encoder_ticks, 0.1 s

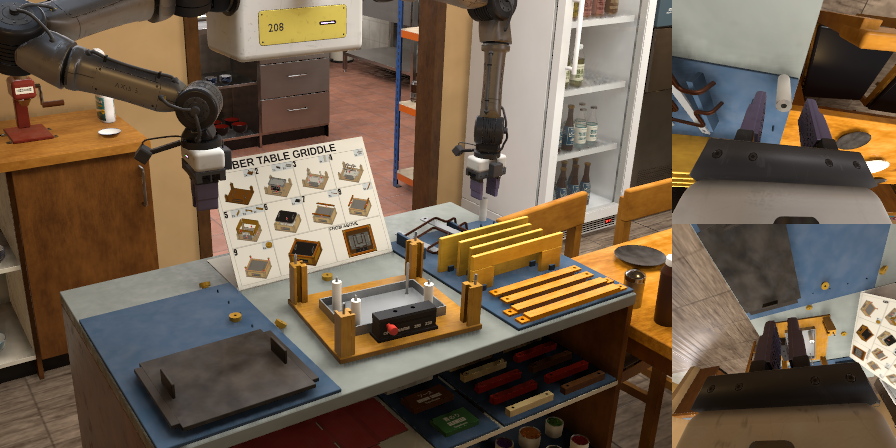R joints 66 74 -95 130 66 -73 -25, 342 -339 334, 1 -1 -100, -99 10 -1, 13. L joints -44 77 -35 94 38 -17 42, 52 563 89, 0 0 -100, 0 100 0, 42. Torso joints 652. Base. Camera 1614 -820 846, -80 47 -38, 51 86 0
2802,2895,962,3522,2797,1217,1765,13,1547,2928,1649,3117,2484,1859,2530,42,652,0,0,2048

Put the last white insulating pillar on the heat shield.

2803,2895,962,3522,2797,1218,1765,13,1608,2889,1610,3073,2517,1852,2473,42,652,0,0,2048
